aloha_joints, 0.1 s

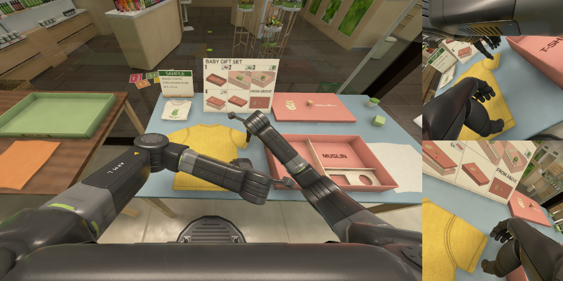R joints 35 24 -39 99 6 -96 65, 519 -199 61, 1 0 -100, 87 -50 0, 51, tips 15 14 124, 21 80 125, 4 80 125, -12 81 122, -28 83 109. L joints 63 -5 -98 108 26 -107 106, 299 -126 73, 0 0 -100, -100 1 0, 51, tips 15 -14 124, 21 -80 125, 4 -80 125, -12 -81 122, -27 -83 109. Torso joints 329. Base. Head 0 52. Camera 75 -1 615, 60 0 -80, 0 -100 0
[1.097, -0.089, -1.705, 1.882, 0.462, -1.868, 1.853, 0.54, 0.015, -0.014, 0.124, 0.021, -0.080, 0.125, 0.004, -0.080, 0.125, -0.012, -0.081, 0.122, -0.027, -0.083, 0.109, 0.611, 0.423, -0.688, 1.736, 0.097, -1.667, 1.132, 0.54, 0.015, 0.014, 0.124, 0.021, 0.080, 0.125, 0.004, 0.080, 0.125, -0.012, 0.081, 0.122, -0.028, 0.083, 0.109, 0.329, 0.000, 0.000, 0.000, -0.002, 0.909]

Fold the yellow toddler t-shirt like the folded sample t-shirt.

[1.012, -0.093, -1.708, 1.848, 0.370, -1.863, 1.818, 0.54, 0.015, -0.013, 0.124, 0.021, -0.080, 0.125, 0.004, -0.079, 0.125, -0.012, -0.081, 0.122, -0.027, -0.083, 0.109, 0.604, 0.419, -0.693, 1.719, 0.088, -1.652, 1.141, 0.54, 0.015, 0.013, 0.124, 0.021, 0.080, 0.125, 0.004, 0.080, 0.125, -0.012, 0.081, 0.122, -0.027, 0.083, 0.109, 0.329, 0.000, 0.000, 0.000, -0.001, 0.909]
